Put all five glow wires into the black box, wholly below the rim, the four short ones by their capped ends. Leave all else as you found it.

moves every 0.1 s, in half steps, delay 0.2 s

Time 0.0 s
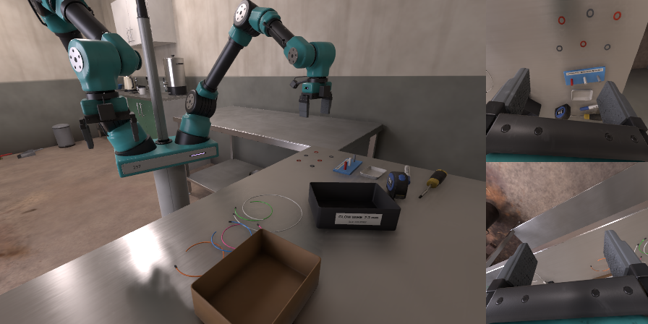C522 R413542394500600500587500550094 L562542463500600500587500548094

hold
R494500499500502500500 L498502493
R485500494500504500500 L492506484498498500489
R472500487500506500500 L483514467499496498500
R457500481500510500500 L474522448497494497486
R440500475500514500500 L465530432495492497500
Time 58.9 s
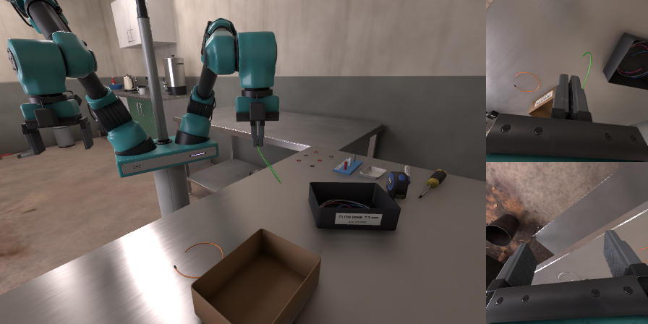C522 R388542384500600500595501531094 L505543383500600499600500494003

hold
hold
hold
L510498500498500500500
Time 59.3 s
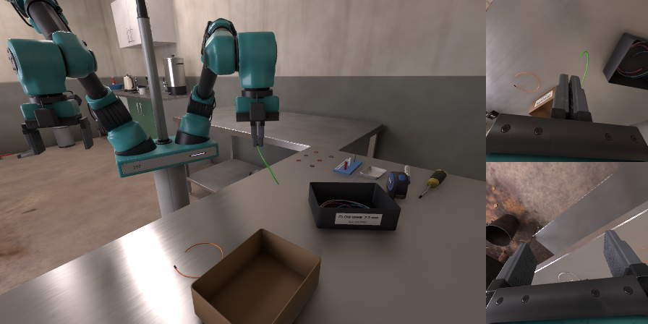C522 R388542384500600500595501531094 L505543383500600499600500494003

L524498502496500499500
L545496501493500496500
L564494501489500493500
L582492502485500492500
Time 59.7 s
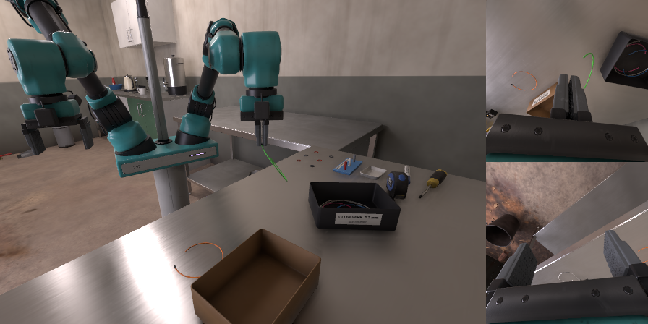C522 R388542384500600500595501531094 L508543383501600497600499494003

L596492503482500491500
L604494503481500487500
L608494504479500485500
L609498502478498482500
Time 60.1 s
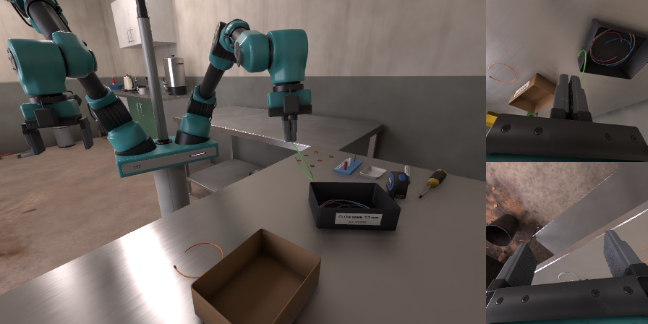C522 R388542384500600500595500531094 L527541383507599486600492495003

L609500502476498482500
L602504503478500482500
L592506504481500483500
L572518501485500486500
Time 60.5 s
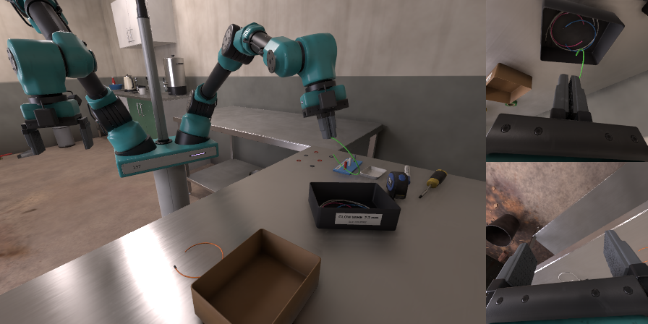C522 R388542384500600500595500531094 L551541384519593470598479498003

L553532501490500491500
L533548500497500497500
L516560500502500500500
L502570499505500503500
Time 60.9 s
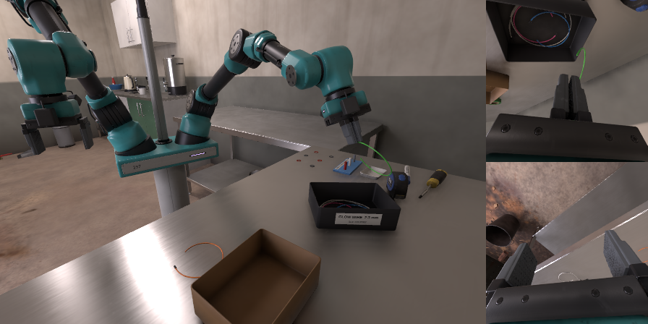C522 R388542384500600500595500531094 L566546384527588462596471500003

L496574499507500506500
L488572497507500506500
L481568495509500506500
L473562491510500509500
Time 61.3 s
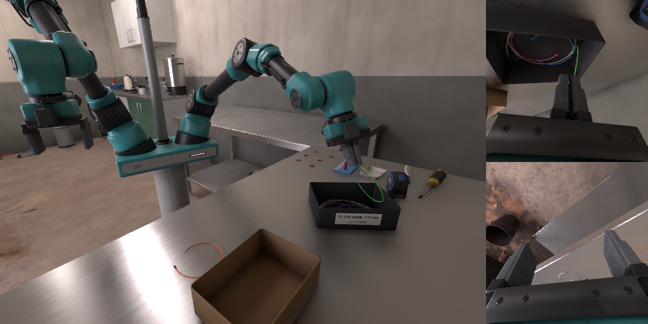C522 R388542384499600500595501531094 L566561384524591465597474499003

L467554490512500509500
L464550489514500510500
L466546489512500509500
L469542490510500509500
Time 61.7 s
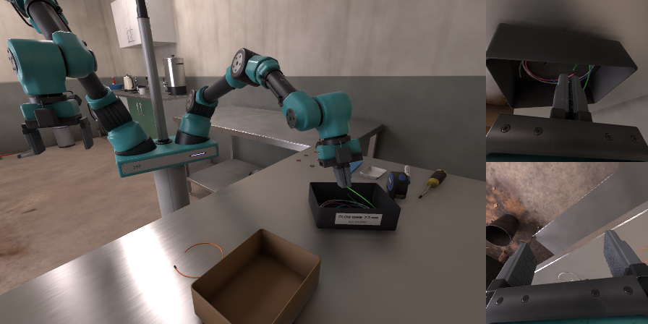C522 R388542384499600500595501531094 L560574382518594473598480497003

L475534492508500508500
L483524496507500506500
L488514497503500503514
hold
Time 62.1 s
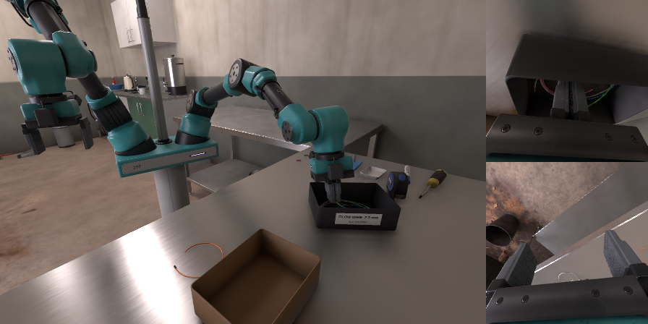C522 R388542384499600500595501531094 L554583380512597480599487496003

hold
hold
hold
hold
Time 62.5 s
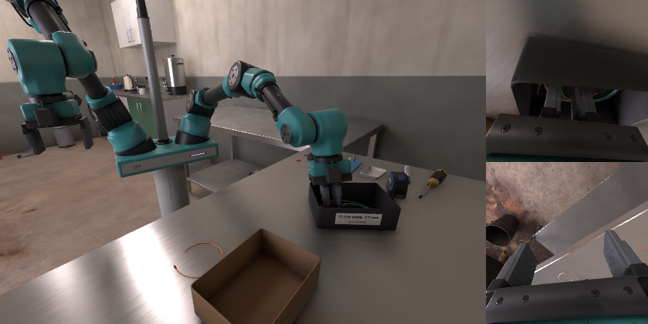C522 R388542384500600500595501531094 L553584380511597481599487496017

L500490502
L500476502
L498454501
L492440500498500500500
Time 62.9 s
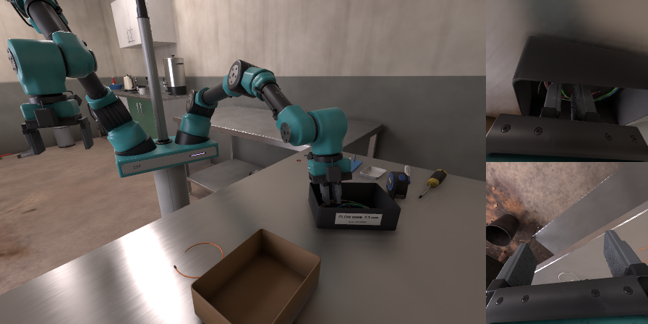C522 R388542384500600500595501531094 L553582380511597481599487496017

L475438492496496499500
L459444484494492501500
L435462470491490502500
L419478462489486501500
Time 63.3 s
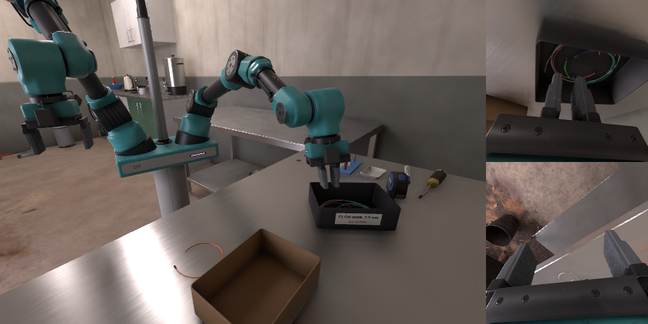C522 R388542384500600500595501531094 L549570379512597479599487498017

L408492457487484501500
L406498454485484501500
L405506452485484501500
L402508453485484501500
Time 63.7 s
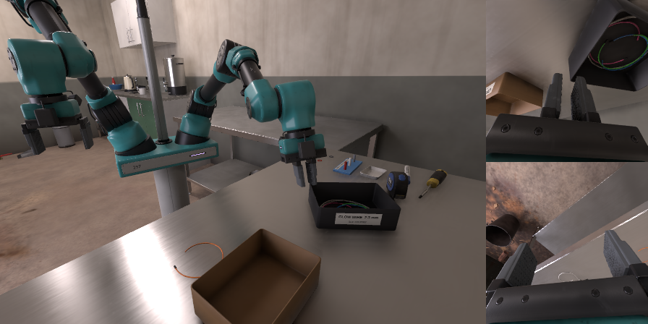C522 R388542384499600500595501531094 L531565371514595472599488510017

L404510454485484501500
L405510452484484500500
L404510454484484500500
L404510454484484500500
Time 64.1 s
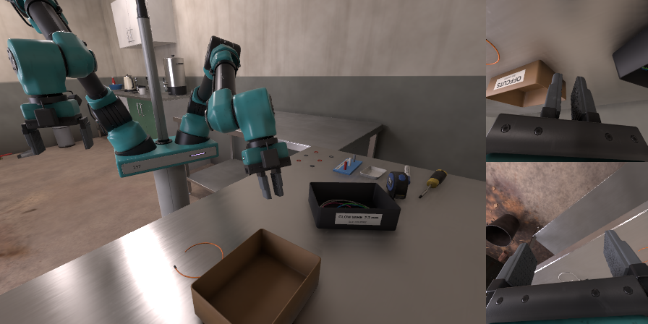C522 R388542384499600500595501531094 L509567360518591463597490524017

L404510454485484501500
L404510454485484501500
L405508452484484498500
L408510455486484499500
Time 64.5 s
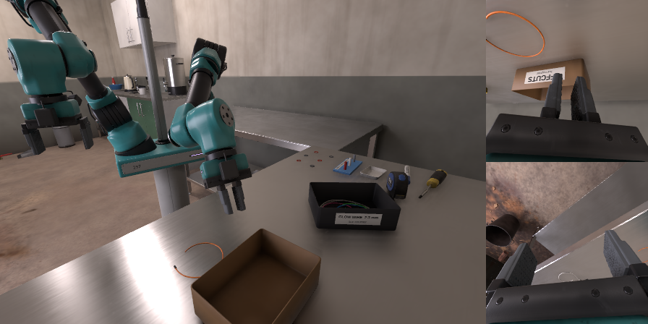C522 R388542384499600500595501531094 L488569350523587456593494536017

L413508458485484501500
L423506462487486501500
L445506472490492500500
L465504481494494499500
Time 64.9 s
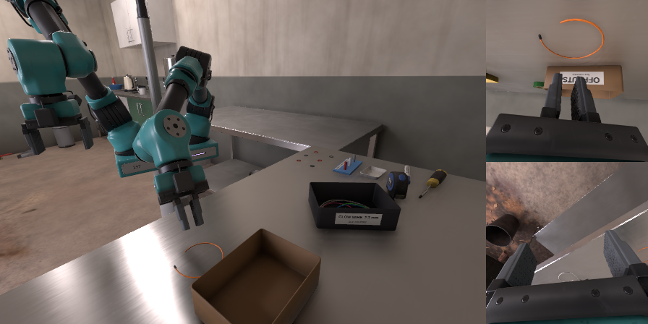C522 R388542384499600500595501531094 L468571341529581450588498548017

L485500492
hold
L502500500
hold
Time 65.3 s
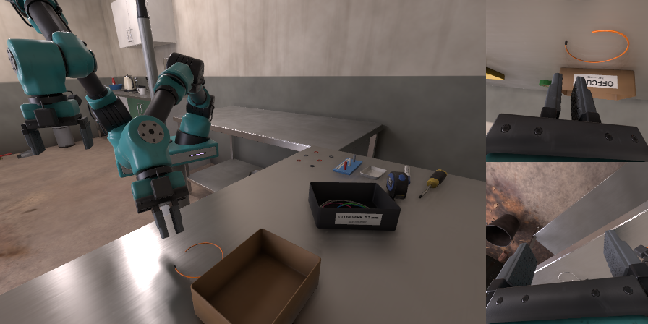C522 R388542384499600500595501531094 L461572337532580448586499552017

L500502498
L502508492500504500500
L502516484498510500500
L503532478500512500500
L502546474500514500500
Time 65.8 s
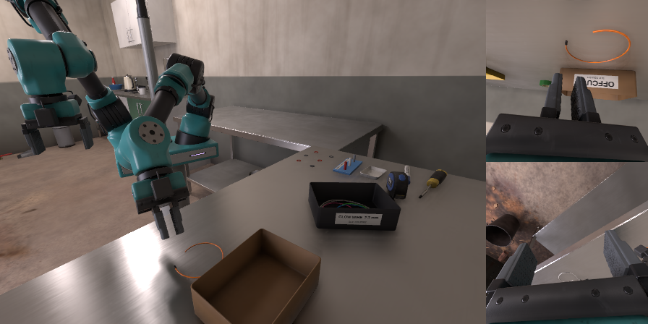C522 R388542384500600500595501531094 L461573337531580448586499550017

L501548478500512500500
L501542486500508500500
L501534494
L502524499
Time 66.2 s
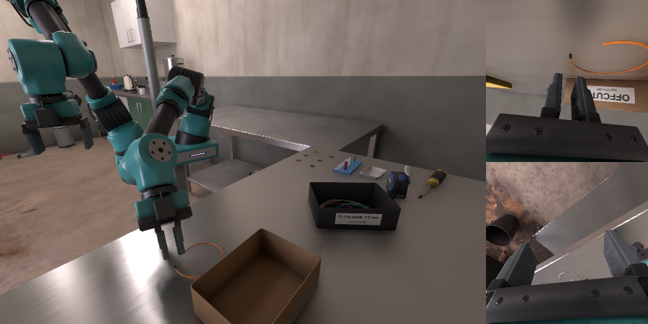C522 R388542384499600500595501531094 L462581332526580445591499542017

L500514500
L500508500
hold
L500504500
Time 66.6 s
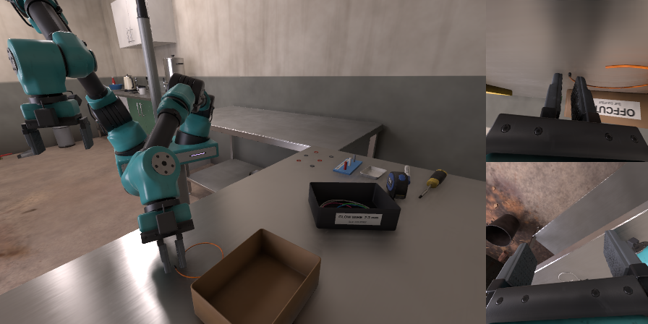C522 R388542384499600500595501531094 L462587331525580445591499541017

L500504500500500500484
hold
hold
L502504500500500500500
hold
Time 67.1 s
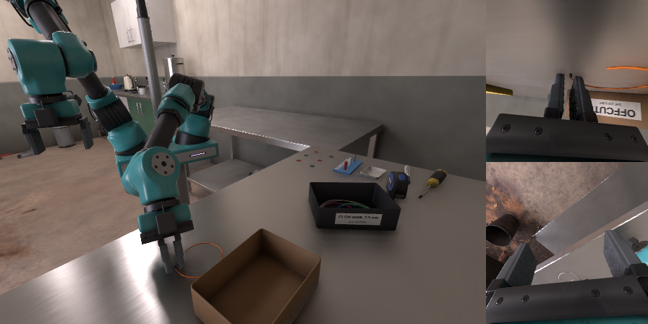C522 R388542384500600500595501531094 L462587331525579444591500541007

hold
L500496502
L499488506
R500500500 L500468508500502500500
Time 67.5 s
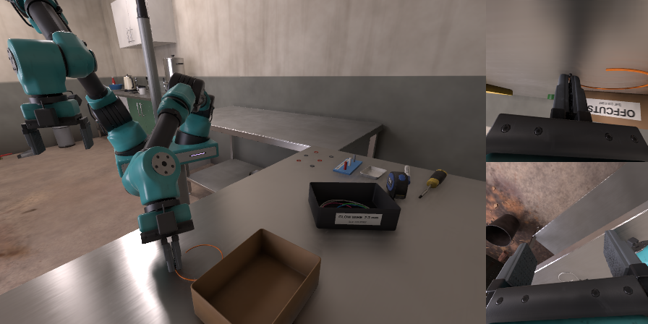C522 R388542384500600500595501531094 L462587331525579444591500541003

L503450511500504500500
L511432515500508500500
L519422515500512500500
L525416514500514502500
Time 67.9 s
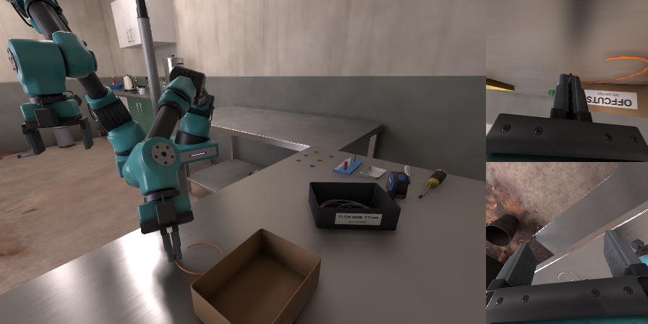C522 R388542384500600500595501531094 L462580333524579444592500539003

L529414515500514502500
L529410515498516500500
L530412513498516500500
L528420513500514500500
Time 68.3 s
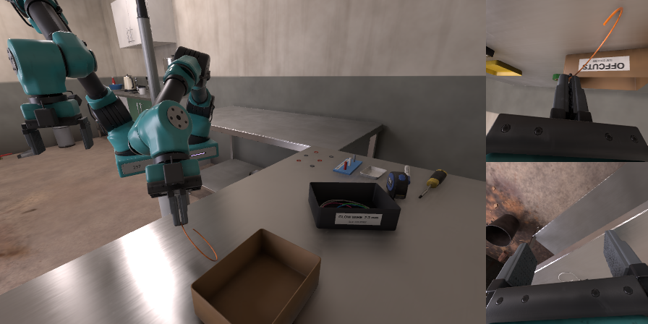C522 R388542384500600500595500531094 L467562336518579441595501530003

L524430512500512500500
L517448508500508500500
L509468504500506500500
L504486501
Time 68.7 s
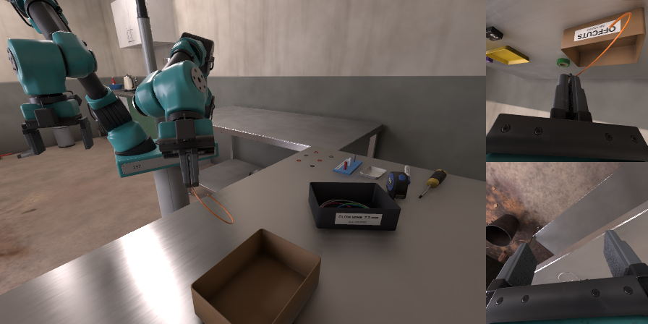C522 R388542384500600500595500531094 L473546338512578439598501520003

hold
hold
L500500500
hold
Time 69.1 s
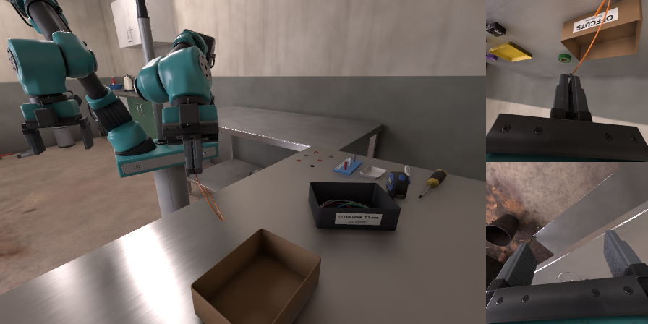C522 R388542384500600500595501531094 L475540339510578439599501516003

hold
hold
hold
hold
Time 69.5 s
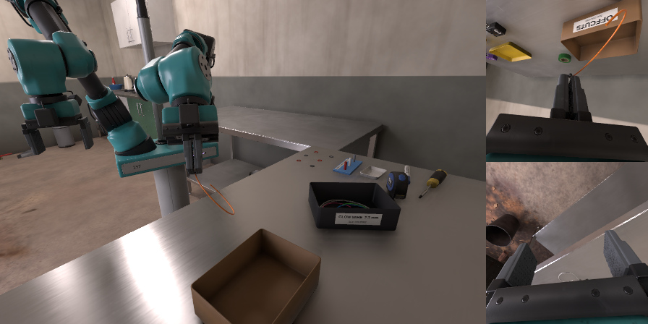C522 R388542384500600500595501531094 L475540339510578439599501516003

L509500504
L523500508502500499500
L540500514505500497500
L554502522505500495500
